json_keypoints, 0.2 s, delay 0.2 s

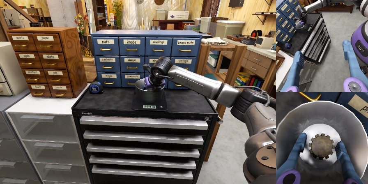R 575 -545 1003, 53 -24 -81, -42 -91 0, 76. L 380 40 1309, -7 -82 -57, -98 16 -11, 100. Camera 109 -60 1370, 66 -58 -48, -66 -75 0
{"right": {"points": [511.6, -516.5, 1100.8, 595.1, -501.8, 1003.2, 555.0, -589.1, 1003.1]}, "left": {"points": [388.6, 137.9, 1376.9, 321.0, 49.4, 1302.0, 438.7, 29.9, 1315.1]}}

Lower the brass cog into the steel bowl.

{"right": {"points": [509.7, -515.9, 1130.4, 593.2, -501.0, 1032.9, 553.1, -588.3, 1032.6]}, "left": {"points": [388.4, 137.9, 1377.1, 320.8, 49.4, 1302.1, 438.5, 29.9, 1315.2]}}
